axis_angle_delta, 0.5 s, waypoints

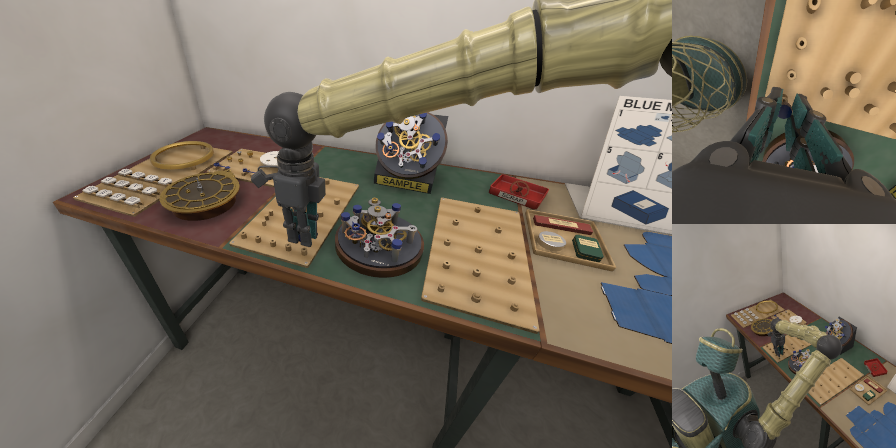R 597 166 60, 0 0 -100, 98 -20 0, 16. Base. Camera 136 15 454, 78 14 -61, 17 -99 0

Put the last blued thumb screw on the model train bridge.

position: 2.3 -8.5 4.8; rotation: -0.04 0.05 1.00 4.7; gripper: 1.0
base: 0.0 0.0 0.0
